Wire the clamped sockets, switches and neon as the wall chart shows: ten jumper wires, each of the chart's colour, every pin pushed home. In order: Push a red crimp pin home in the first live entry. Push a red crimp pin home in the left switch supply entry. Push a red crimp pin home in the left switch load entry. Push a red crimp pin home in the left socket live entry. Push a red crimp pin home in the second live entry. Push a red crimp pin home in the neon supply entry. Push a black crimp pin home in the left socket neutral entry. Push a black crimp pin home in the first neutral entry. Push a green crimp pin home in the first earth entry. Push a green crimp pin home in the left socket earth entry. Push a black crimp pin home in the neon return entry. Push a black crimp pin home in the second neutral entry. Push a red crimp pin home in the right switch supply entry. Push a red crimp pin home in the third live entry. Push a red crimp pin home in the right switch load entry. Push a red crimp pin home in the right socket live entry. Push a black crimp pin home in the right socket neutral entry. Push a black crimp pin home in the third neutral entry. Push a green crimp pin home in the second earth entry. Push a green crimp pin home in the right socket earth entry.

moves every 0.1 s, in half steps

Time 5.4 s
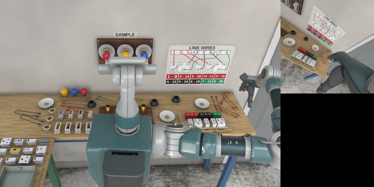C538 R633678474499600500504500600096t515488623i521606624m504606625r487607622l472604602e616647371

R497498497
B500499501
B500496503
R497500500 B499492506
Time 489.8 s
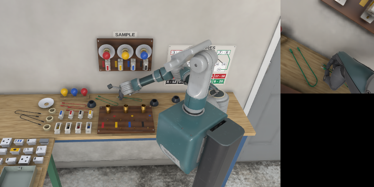C538 R479758564482598510498490599000t517538606i519552608m507545562r490542556l478541551e562674524

hold
hold
hold
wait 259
R500496494
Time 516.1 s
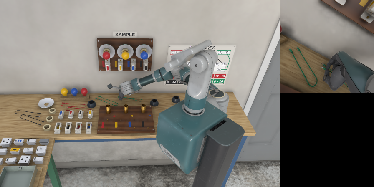C538 R479758564482598510498490599000t517538606i519552608m507545562r490542556l478541551e562674524

R501488476
R501478453500502500500
R501466431
R501458414501504501500
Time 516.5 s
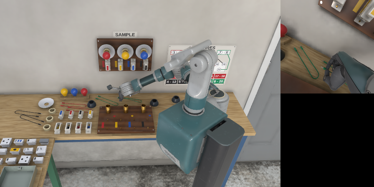C538 R479754555482598510499490599000t517538606i519552608m507545562r490542556l478541551e564672524

R502450398500506503500t502515491i503486490r500501500
R503440394t503518489i504483488
R506418419499500499500t503520486i504481485
R510398453499494496500t504523484i505479483
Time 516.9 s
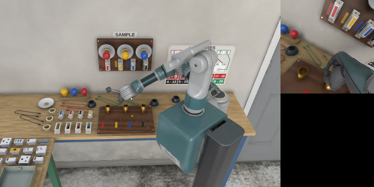C538 R480741536481598511502489599000t517538606i519552608m507545562r490543556l478541551e564665525

R515382482497490492500t504525481i506477480
R520376494499486490500t505527479i506475478e535420501
R520374500500484489500
R520374500500482489500t504526480i506476479
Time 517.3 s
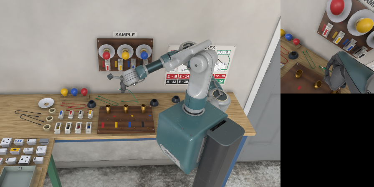C538 R485716534486599509492490599000t517538607i519552608m507545562r490543556l478541551e572649525

R523376500498480487500t504523484i505479483m500501499r500501499l500501499
R527376501500476486500t503519487i504482486m500501498r499501498
R534378503503470480500t502515491i503485490
R541386501505464477500t502514491m499500500
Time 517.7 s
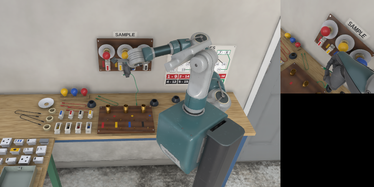C538 R491690535496600507473492596000t517538607i519552609m506546561r490544555l478542550e582636523

R548406502507458476500m500500501r500500501l500500501
R552430504508452474500
R554458505513450473500
R552480504515450473500
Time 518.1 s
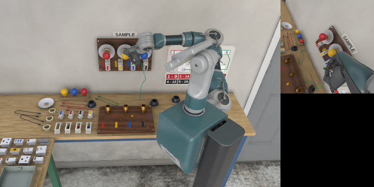C538 R502674537510598515442494581000t517538607i519552609m506546562r490544556l477542550e595631521

R552494501517450474500
R551502500518450479500
R552506501521450481500
R554510500523450483500e576526485
